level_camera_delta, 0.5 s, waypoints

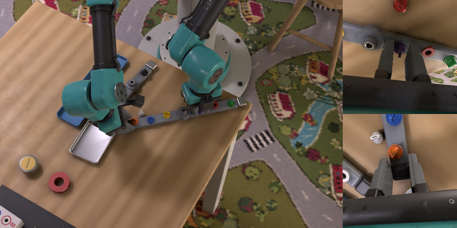R -97 1279 705, 48 87 12, 25 0 -97, 27. L 104 1267 752, 0 100 0, 94 0 34, 21. Camera 1301, 2 87 50, 100 -2 0

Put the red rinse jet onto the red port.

R500500500500500500473 L493468513500480500496
